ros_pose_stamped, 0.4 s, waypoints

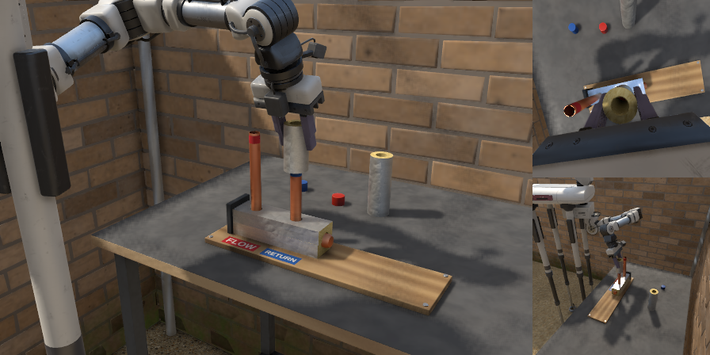R 468 -429 217, 33 -13 -93, -38 -92 0, 43. Base. Camera -423 -567 483, 92 20 -35, 21 -98 -2
pose: {position: {x: 0.4679, y: -0.4294, z: 0.2172}, orientation: {x: 0.965, y: -0.191, z: 0.178, w: 0.033}}
gripper: {position: 0.0431}
base: {forward: 0.0000, left: 0.0000, turn_left: 0.000}

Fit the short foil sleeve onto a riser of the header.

pose: {position: {x: 0.4679, y: -0.4294, z: 0.1922}, orientation: {x: 0.964, y: -0.197, z: 0.176, w: 0.036}}
gripper: {position: 0.0388}
base: {forward: -0.0001, left: -0.0002, turn_left: 0.000}
